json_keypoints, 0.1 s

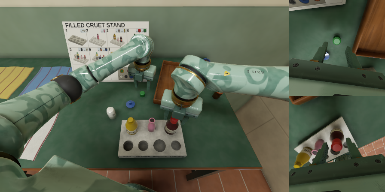R 391 -6 922, 0 0 -100, 1 -100 0, 50. L 543 171 875, 0 0 -100, 1 -100 0, 49. Base. Head 19 52. Camera 151 25 1332, 58 20 -79, 33 -94 0
{"right": {"points": [391.6, -5.9, 1042.3, 391.1, 29.3, 922.4, 391.6, -40.3, 922.2]}, "left": {"points": [543.5, 171.0, 994.9, 543.5, 136.5, 874.8, 542.7, 205.9, 875.0]}, "base": [0.0, 0.0, 0.000], "head": [0.334, 0.906]}

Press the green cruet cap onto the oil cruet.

{"right": {"points": [391.0, -6.2, 1042.2, 390.8, 29.0, 922.3, 391.3, -40.6, 922.0]}, "left": {"points": [543.5, 170.9, 995.0, 543.4, 136.5, 874.9, 542.7, 205.9, 875.0]}}
